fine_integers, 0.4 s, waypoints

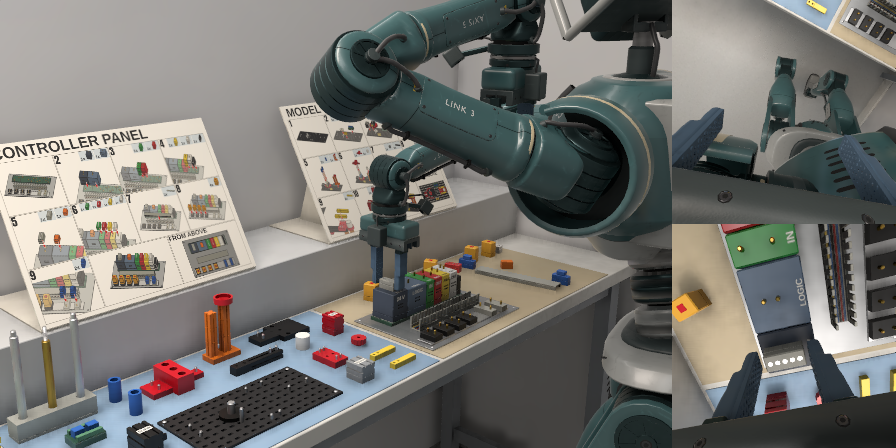R 462 -46 885, 0 0 -100, -98 21 0, 44. L 165 154 1195, 0 0 -100, 0 -100 0, 110. Base. Camera -240 1248 1416, 52 -81 -28, -84 -54 0
46207,-4610,88530,19748,-24421,-11,4441,16490,15441,119544,31401,25,-11,11000,0,0,0

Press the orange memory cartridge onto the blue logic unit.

46061,-4937,90714,19632,-24506,-16,4441,16479,15444,119544,31400,28,-10,11000,-1,3,0
